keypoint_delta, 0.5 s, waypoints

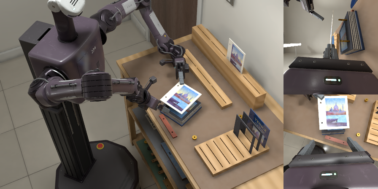R -11 1345 1138, 44 83 35, 72 -9 -68, 110. L 114 1388 1308, 3 5 -100, 4 100 6, 2. Base. Camera 1498, -4 74 67, 100 6 0

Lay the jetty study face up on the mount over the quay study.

R501500500498499500498501500 L498521499501490500502499501 B500500500
